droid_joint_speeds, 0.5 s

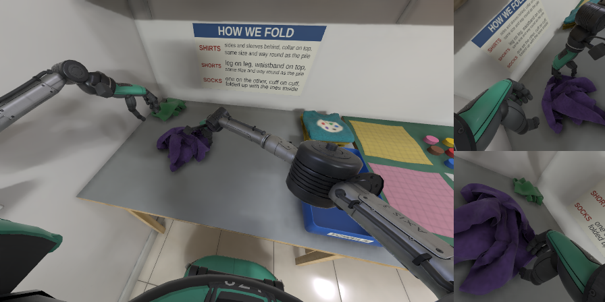R joints 74 -13 -85 37 51 -41 26, 609 183 32, 5 3 -100, 82 56 6, 38, tips 15 20 124, 21 73 125, 4 73 125, -13 74 122, -28 76 109. L joints 50 73 -37 92 92 -57 -20, 555 377 194, 9 -6 -99, -87 49 -11, 40, tips 15 -19 124, 21 -74 125, 4 -74 126, -13 -75 122, -27 -77 109. Torso joints 257. Base. Head 9 43. Camera 129 13 527, 64 11 -76, 15 -99 -2

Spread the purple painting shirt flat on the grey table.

[-0.04, -0.11, -0.04, -0.23, 0.09, 0.12, -0.11, 0.60, 0.000, 0.000, 0.000, 0.000, 0.000, 0.000, 0.000, 0.000, 0.000, 0.000, 0.000, 0.000, 0.000, 0.000, 0.000, 0.00, -0.01, 0.00, -0.02, -0.01, 0.00, -0.01, 0.58, 0.000, 0.000, 0.000, 0.000, 0.000, 0.000, 0.000, 0.000, 0.000, 0.000, 0.000, 0.000, 0.000, 0.000, 0.000, 0.001, 0.000, 0.000, 0.000, 0.00, 0.00]
